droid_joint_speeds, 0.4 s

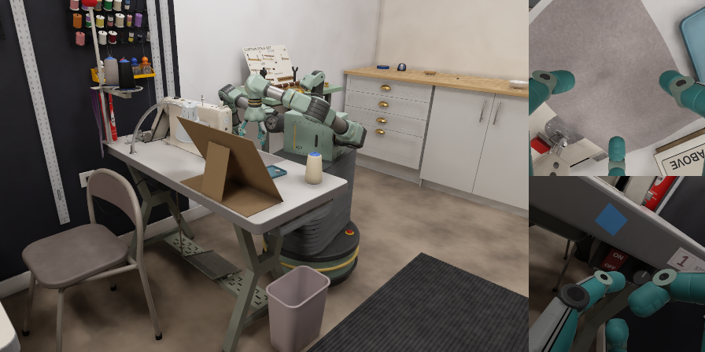R joints 11 112 -127 110 36 148 35, 110 -659 698, 95 -31 0, -31 -95 0, 9, tips 0 0 146, 16 10 109, -16 9 108. L joints 119 -5 -80 76 -110 130 111, 398 -110 867, 0 0 -100, 31 95 0, 85, tips 0 50 146, 43 -25 147, -44 -25 146. Torso joints 20. Base. Camera 1755 817 1384, -77 -50 -39, -55 84 1

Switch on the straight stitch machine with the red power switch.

[-0.31, 0.03, 0.41, 0.03, 0.30, -0.19, 0.19, 0.94, 0.000, 0.000, 0.000, 0.000, 0.000, 0.000, 0.000, 0.000, 0.000, -0.19, -0.06, -0.18, -0.27, -0.09, -0.19, -0.18, 0.40, 0.000, 0.000, 0.000, 0.000, 0.000, 0.000, 0.000, 0.000, 0.000, 0.000, 0.000, 0.000, 0.000]
